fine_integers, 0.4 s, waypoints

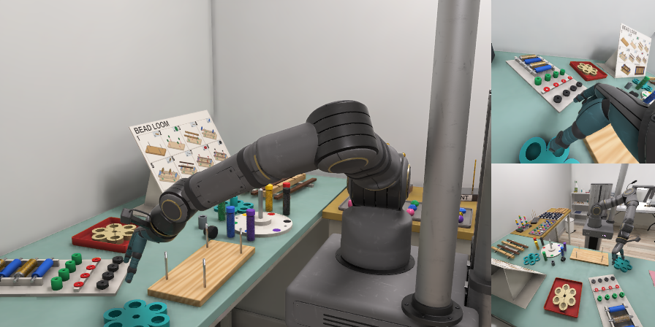R 497 207 83, 34 31 -89, 67 -74 0, 53, tips 12 -6 105, 12 84 105, 5 36 62. Base. Camera -102 894 501, 43 -87 -23, -90 -44 -1
49695,20708,8266,-27034,-10361,-6607,5319,1202,-568,10463,1247,8383,10543,501,3639,6217,0,0,0

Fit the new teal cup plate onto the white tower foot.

44405,26013,4483,-27030,-10364,-6576,5343,1209,-562,10466,1248,8390,10587,502,3640,6228,7,2,-4
